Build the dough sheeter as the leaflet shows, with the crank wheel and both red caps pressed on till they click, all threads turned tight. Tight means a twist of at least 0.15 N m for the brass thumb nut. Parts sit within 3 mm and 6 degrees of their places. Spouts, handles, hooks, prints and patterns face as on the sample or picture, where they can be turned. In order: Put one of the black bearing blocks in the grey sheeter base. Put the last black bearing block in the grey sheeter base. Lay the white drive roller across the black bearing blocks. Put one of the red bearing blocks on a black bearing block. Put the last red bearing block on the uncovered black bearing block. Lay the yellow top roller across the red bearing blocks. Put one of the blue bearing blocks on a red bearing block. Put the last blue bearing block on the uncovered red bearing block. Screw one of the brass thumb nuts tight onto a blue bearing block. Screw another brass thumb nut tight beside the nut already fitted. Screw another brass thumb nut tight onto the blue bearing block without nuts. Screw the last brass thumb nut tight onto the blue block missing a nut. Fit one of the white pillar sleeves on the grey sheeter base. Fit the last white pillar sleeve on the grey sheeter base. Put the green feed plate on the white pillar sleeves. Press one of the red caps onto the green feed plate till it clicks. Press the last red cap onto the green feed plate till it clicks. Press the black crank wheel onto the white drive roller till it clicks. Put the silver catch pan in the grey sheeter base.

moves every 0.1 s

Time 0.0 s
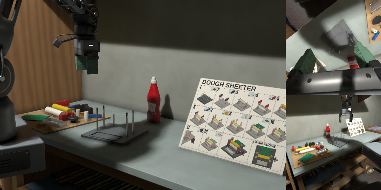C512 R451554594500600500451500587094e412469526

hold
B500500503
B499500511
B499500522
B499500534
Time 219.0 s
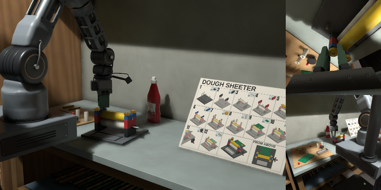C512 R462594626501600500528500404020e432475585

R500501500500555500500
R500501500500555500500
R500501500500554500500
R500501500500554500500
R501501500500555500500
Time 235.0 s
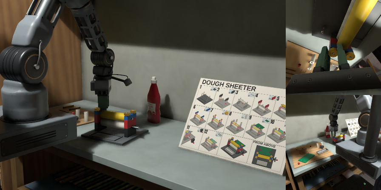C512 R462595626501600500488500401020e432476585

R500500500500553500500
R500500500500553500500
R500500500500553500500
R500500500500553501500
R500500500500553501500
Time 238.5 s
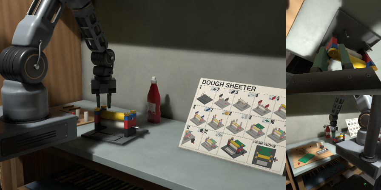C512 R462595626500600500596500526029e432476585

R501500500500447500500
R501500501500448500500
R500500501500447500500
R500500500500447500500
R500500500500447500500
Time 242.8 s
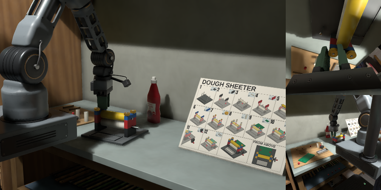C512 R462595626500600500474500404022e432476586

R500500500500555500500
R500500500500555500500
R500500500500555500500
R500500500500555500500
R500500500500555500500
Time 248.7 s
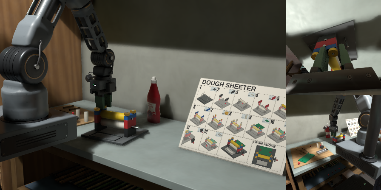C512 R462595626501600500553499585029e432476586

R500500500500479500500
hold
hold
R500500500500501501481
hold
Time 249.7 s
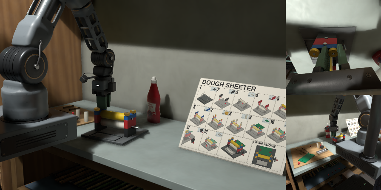C512 R462595626500600500536500593021e433476586

hold
R501500500500507500500
R501500500500519500500
R500500500500522500500
R500500500500513500500
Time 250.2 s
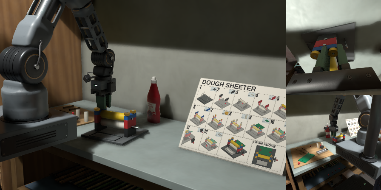C512 R462595626500600500555500584022e433476586

hold
hold
R500500500500502500511
hold
R500500500500501500500
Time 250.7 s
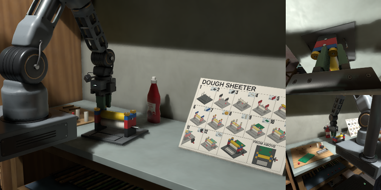C512 R462595626500600500556500583023e433476586

hold
hold
hold
R500499500
R500493500
R500486501500499500500
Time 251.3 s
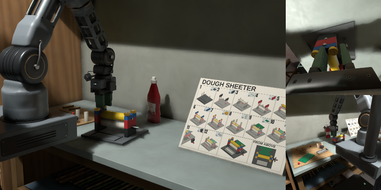C512 R462594626500600500557500582032e432475585

R495484506501496501500
R490486513501493502503
R484496520501488503500
R480506526502484504500
R478513529502483505500
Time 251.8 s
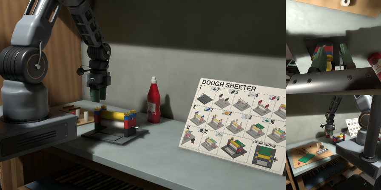C512 R454591636495600502538500592035e429475586

R477514529502482505500
R477514529502482505500
R477514528502483505500
R479515526501484505500
R483515522501486505500
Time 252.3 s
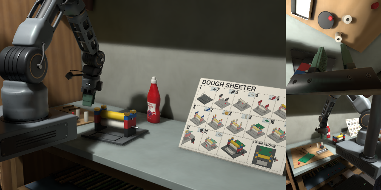C512 R442599651485599501507500600035e428483599

R489513514501491503500
R494509507500495502500
R498505502
R500503501
hold
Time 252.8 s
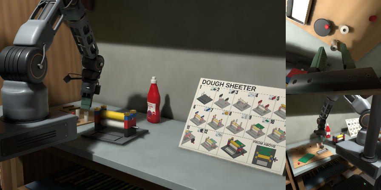C512 R440603654483598500501500600035e428487603

hold
R500505500
R500511500
R499517500
R499518500
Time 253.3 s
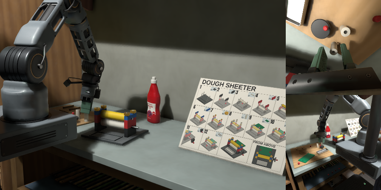C512 R440608654483598500501500600035e429490606

R500514500
R501509500500500500473
R501505500
R500502500
hold
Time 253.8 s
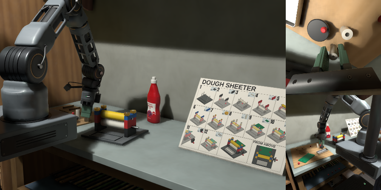C512 R440612654483598500501500600021e430493608

R500500500
hold
hold
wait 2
R500493500
R502484499
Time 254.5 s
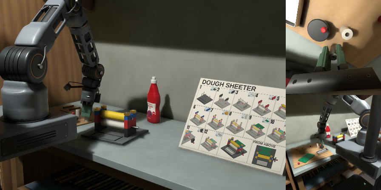C512 R440611654483598500501500600017e430492607

R512474492500498500500
R524469484500495500500
R534470478500492500500
R540474475500491500500
R543477473500490500500
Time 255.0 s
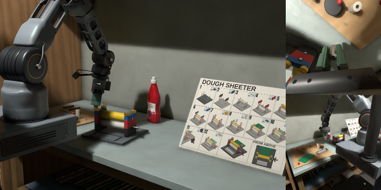C512 R454596645483598499490499600017e434483596

R543480473499490499500
R539489475499491499500
R534499479500492500500
R521507487
R508510495
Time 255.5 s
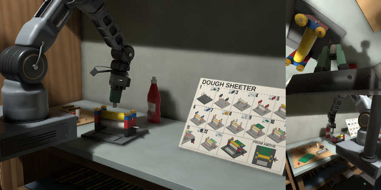C512 R473592633483598496476499597017e441482589

R501508500
R500504500
R500502500
hold
hold
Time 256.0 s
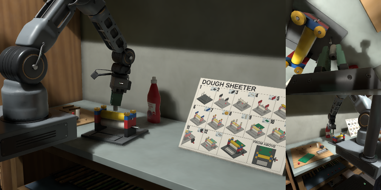C512 R473594633483599496476500597017e442483590

hold
R498499497500499499500
R496500494
R496504494
R497507496
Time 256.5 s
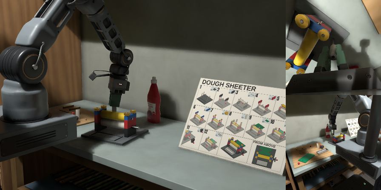C512 R471595631484599496475500597017e441482590

R499508497
R500507499
R500507500
R500506501
R500503500
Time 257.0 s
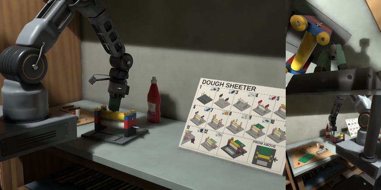C512 R471599631484599496475500597017e443484591

hold
R500500500
hold
R500501500
R500507500
R500515500
R500522500
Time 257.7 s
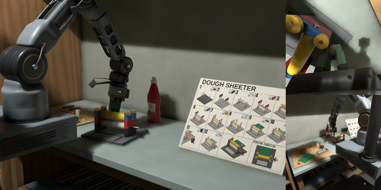C512 R471603631484599496475500597017e444486593

R500524500
R500518500
R500511500500500500512
R500505500
R500503500
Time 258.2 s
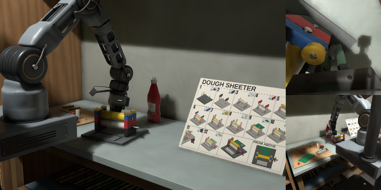C512 R471610631484599496475500597017e447491596

hold
hold
hold
hold
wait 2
R500492500
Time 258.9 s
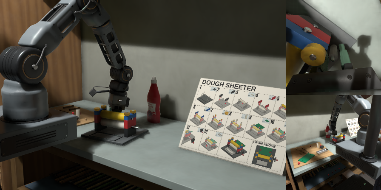C512 R471610631484599496475500597029e447491596

R500483500
R500469500500497500500
R498458500500494500500
R491453501500490500500
R484457503500487500506
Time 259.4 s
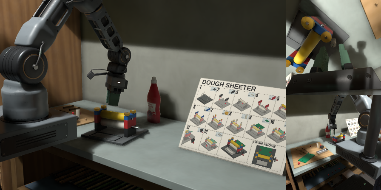C512 R469591631485599495464500593029e440481589

R477473505499487500500
R474489505499487501500
R477499505500489501500
R480504504500492500500
R476509508500491500500
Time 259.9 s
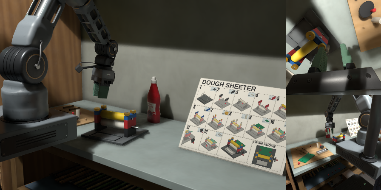C512 R456587634487599491446500584035e431476588

R470512514500488500500
R465515522500484501500
R463516530500482501500
R466517537500483500500
R470516540500484500500
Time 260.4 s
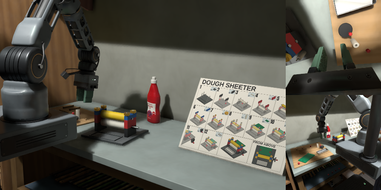C512 R438595649490599487423501564035e425482599

R475516538500485500500
R480515532500487500500
R488513521501492501500
R494510511501496501500
R498506504
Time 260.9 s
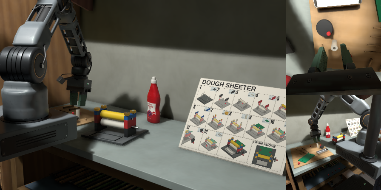C512 R430602661491599485414500550035e421492610

hold
R500500501
hold
hold
hold
R501505500
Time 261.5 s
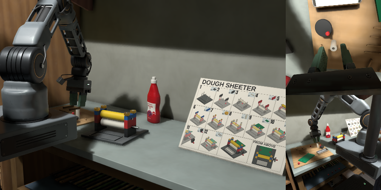C512 R430603662491599485414500551035e421493610

R501511500
R500517500
R500518500
R500515500
R500510500500500500473
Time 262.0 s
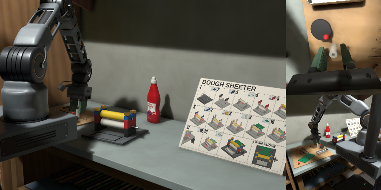C512 R430610662491599485414500551035e421497614

R500505500
hold
hold
R500500500
hold
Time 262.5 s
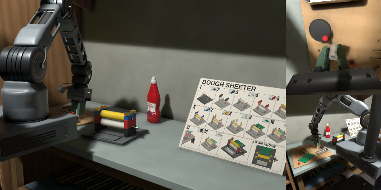C512 R430612662491599485414500551018e422498614

hold
hold
hold
R500493500
R502486499
R513479496500499500500
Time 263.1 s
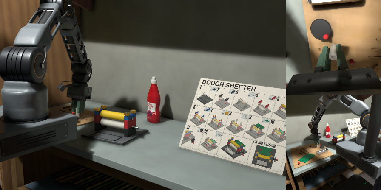C512 R430609662491599485414500551017e421496613

R526477493500497500500
R539481490500496500500
R547487488500496500500
R550490485499495500500
R550491482499494499500
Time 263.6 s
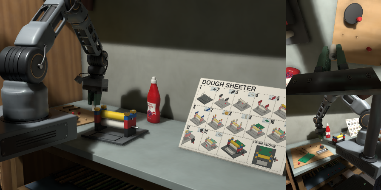C512 R451600656492598485410500544017e431492607

R547491478500494499500
R545491473500495500500
R542491468500495500500
R538491464500495499500
R535491461500495499500
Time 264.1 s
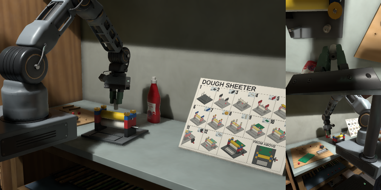C512 R475595640494599484406500535017e441488597

R532492460499495500500
R529495463499495500500
R524498468500496500500
R515501479
R508504490500499499500
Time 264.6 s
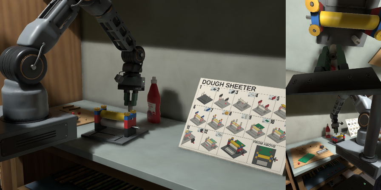C512 R489593622495599484404500528017e446484588

R503504496
R501502498
hold
hold
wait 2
R502500497
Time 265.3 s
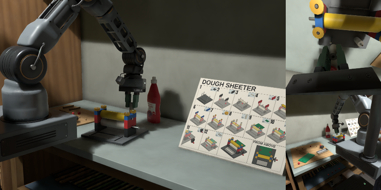C512 R490594621496599484404501527017e447485588

R504501494
R504504494
R503507496
R501508498
R500507499
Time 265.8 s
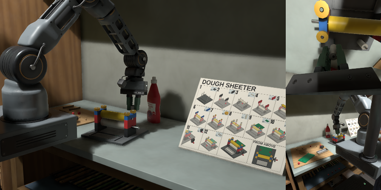C512 R491596619496599484404501527017e449486587

R500507500
R500506500
R500504500
hold
hold
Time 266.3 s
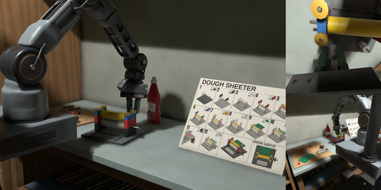C512 R491599619496599484404501527017e450487588

hold
R500507501
R500515500
R500522500
R500524500
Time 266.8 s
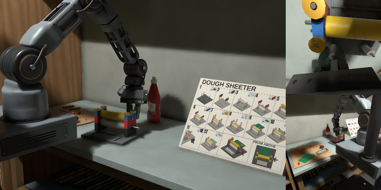C512 R491606619496599484404500527017e452490590

R500519500
R500511500500500500511
R500505500
hold
hold
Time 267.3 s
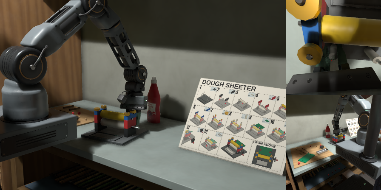C512 R491611619496599484404500527024e454494592

R500501500
hold
hold
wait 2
R500492500
R500482500500499500500
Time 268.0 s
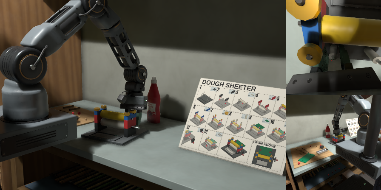C512 R491610619496599484404500527028e453493592

R499468500500496500500
R497457502501492500500
R489454505501487500500
R479459509501484500522
R470473513502482500500
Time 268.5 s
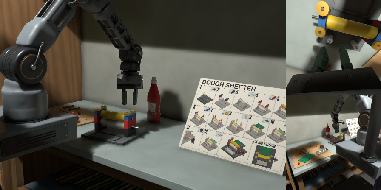C512 R486589621499599485400501509028e442480585

R463488515502481500500
R458501517502481501500
R455507519502481501500
R454510520502481501500
R454511520502481501500
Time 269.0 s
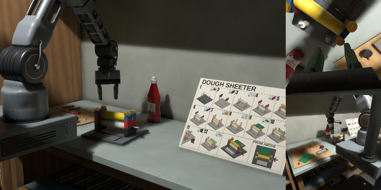C512 R464588631504599489404501473050e430476587

R454512519502481501500
R454512519502481501500
R454511520502481501500
R453511520502481502500
R453512520502482502500
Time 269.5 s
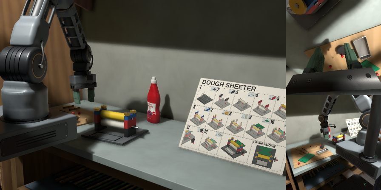C512 R438594642505600494419501441050e420477594

R453512520502481502500
R453511519501481502500
R454511520501481502500
R454512520502481502500
R453512520502481502500
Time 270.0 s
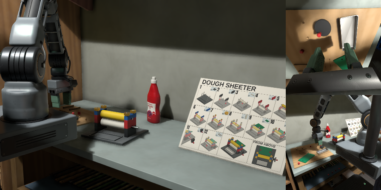C512 R413600652504600498445500416050e409482602

R453511520501481502500
R454511520501482503500
R458512518501483503500
R464513515501485502500
R476512510500490501500
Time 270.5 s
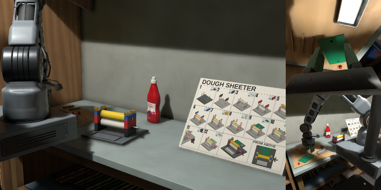C512 R389607662501600500476500403050e397490609

R488510505500495501500
R496506503
R498503501
hold
hold
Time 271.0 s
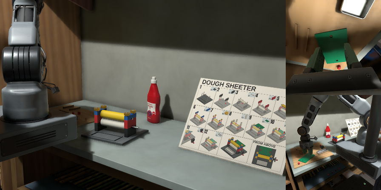C512 R386610663500600500480500402050e395493611

hold
R501506500
R500511500
R500513500
R500511500
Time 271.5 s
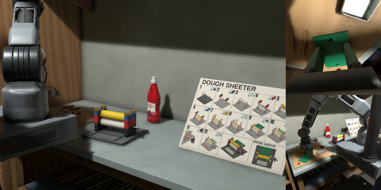C512 R386614663500600500480500402050e395495613

R500509500500499500500
R500507499500497500500
R499504497500493500500
R497503495500489500500
R496503494500485500500
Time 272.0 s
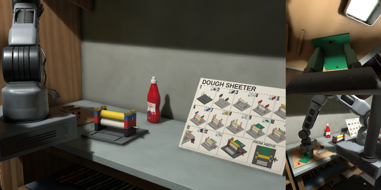C512 R385616662500600500492500400050e394497614

R497503493500482500500
R497503492500481500500
R497503491500482500500
R496503492500482500500
R496502492500481500500
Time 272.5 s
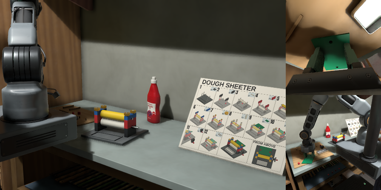C512 R383616659500600500522500403050e393495613

R496502492500481500500
R497503492500481500500
R497503492500481500500
R497503492500481500500
R496503492500482500500
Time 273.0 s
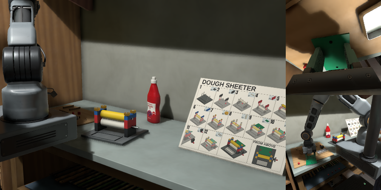C512 R381616655500600500558500418050e392494611

R496502492500482500500
R496503492500481500500
R496503492500481500500
R497503493500483500500
R498503494500486500500
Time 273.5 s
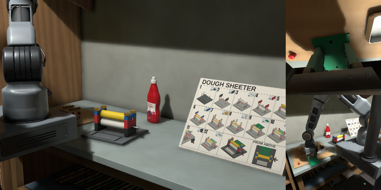C512 R379616651500600500581500441050e390493610

R498503496500490500500
R499503497500494500500
R500503498500497500500
R500503498
R500503498500499500500
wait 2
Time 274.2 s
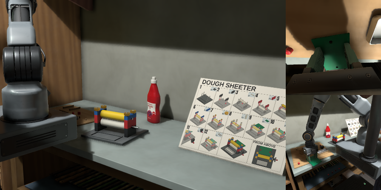C512 R378616650500600500585500448050e390492609

R500496499
R500489498500499499500
R498485497498495497500
R497486495496491493500
R495491495496488491500
